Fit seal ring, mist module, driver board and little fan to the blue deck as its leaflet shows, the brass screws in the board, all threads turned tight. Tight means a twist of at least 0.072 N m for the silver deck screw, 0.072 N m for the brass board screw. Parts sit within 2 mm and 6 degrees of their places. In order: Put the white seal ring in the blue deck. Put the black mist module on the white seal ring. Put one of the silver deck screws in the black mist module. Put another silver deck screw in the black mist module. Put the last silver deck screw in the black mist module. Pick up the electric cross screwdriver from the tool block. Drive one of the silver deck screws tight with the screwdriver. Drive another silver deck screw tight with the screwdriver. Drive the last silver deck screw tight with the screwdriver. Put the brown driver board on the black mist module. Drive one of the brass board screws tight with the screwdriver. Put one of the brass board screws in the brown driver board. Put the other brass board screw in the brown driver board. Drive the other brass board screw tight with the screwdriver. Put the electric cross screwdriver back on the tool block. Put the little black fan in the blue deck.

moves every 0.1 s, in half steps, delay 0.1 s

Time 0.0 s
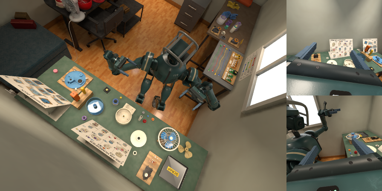C565 R519733396587507451451497413110e486800437 L609706324422507438439512578110e701758343

hold
R500496500 L500496500
R500484500e500484500 L500484500e500484500
R500468500e501468498 L500468500e502468501
R500456500e500456500 L500454500e500456500
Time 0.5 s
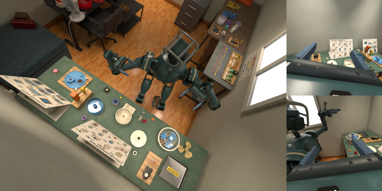C565 R519730396587507451451497413110e485799437 L608703324422507438439512578110e701756343

R500448500e494448501 L500448500e496450499
R500452500e496452502 L500452500e496454499
R500454500e499454502 L500456500e498458499
R500456500e500456500 L500456500e500458500
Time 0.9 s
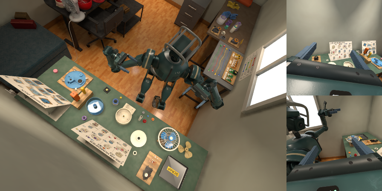C565 R519720396587507451451497413110e485789437 L609693324422507438439512578110e700746343

R500458500e501460498 L500458500e500458500
R500460500e500460500 L500460500e500460500
R500460500e500460500 L500462500e500460500
R500462500e503462500 L500462500e502460501
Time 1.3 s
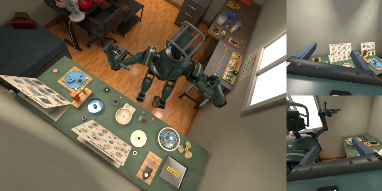C565 R520711396587507451451497413110e485780437 L609684324422507438439512578110e700737343

R500472500e508470499 L500472500e507466503
R500486500 L500486500
hold
hold
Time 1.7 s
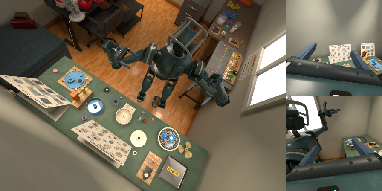C565 R520706396587507451451497413110e486773437 L609679324422507438439512578110e701731343

L500496500
hold
hold
L500500500 B503502498
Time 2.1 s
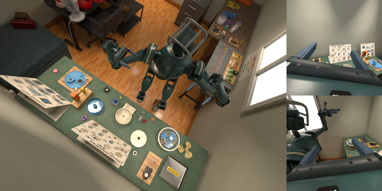C565 R519706396587507451451497413110e486773437 L609679324422507438439512578110e701731343

B510507493
B520514487
B529520481
B536525477
